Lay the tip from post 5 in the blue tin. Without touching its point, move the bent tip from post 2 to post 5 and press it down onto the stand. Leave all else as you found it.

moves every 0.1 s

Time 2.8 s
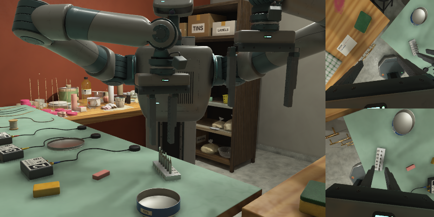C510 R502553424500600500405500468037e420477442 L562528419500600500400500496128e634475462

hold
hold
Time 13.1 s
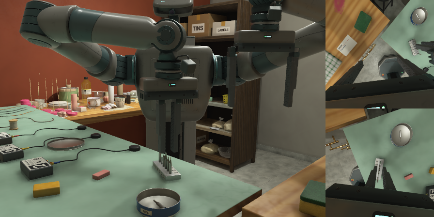C510 R506556413500600500405500467020e426479439 L562528419500600500400500496128e634475462

R499524501
R499519501
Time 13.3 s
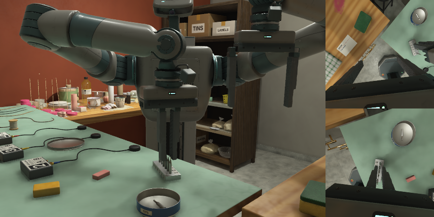C510 R506560413500600500405500467016e426481439 L562528419500600500400500496128e634475462

R500511501
R500505501
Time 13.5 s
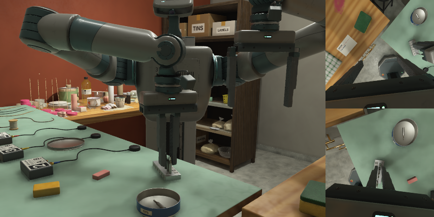C510 R506563413500600500405500467016e426482438 L562528419500600500400500496128e634475462

hold
R499500501500500500484
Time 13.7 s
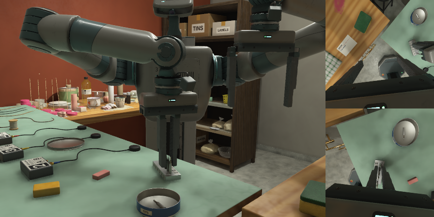C510 R506563413500600500405500467016e426482438 L562528419500600500400500496128e634475462

hold
hold
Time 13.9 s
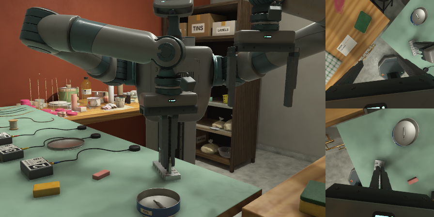C510 R506564413500600500405500467006e426482438 L562528419500600500400500496128e634475462

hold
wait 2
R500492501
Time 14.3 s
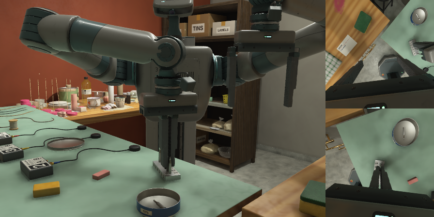C510 R506564413500600500405500467006e426482438 L562528419500600500400500496128e634475462

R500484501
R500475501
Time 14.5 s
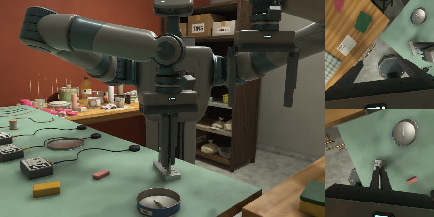C510 R506562413500600500405500467006e426481439 L562528419500600500400500496128e634475462

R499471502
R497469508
